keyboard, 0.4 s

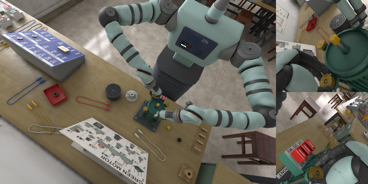R 195 686 323, -2 100 0, 89 2 -46, 17, tips 13 25 104, 20 55 105, 5 54 105. L 230 686 191, 2 100 0, 98 -2 -21, 17, tips 13 -25 104, 20 -55 105, 6 -55 105. Base. Camera 1659, 13 89 44, 99 -15 0

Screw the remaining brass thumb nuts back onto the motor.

R> d1 f1 w1 e37 x14 L> a1 e37 x15 thumb -1 1 1
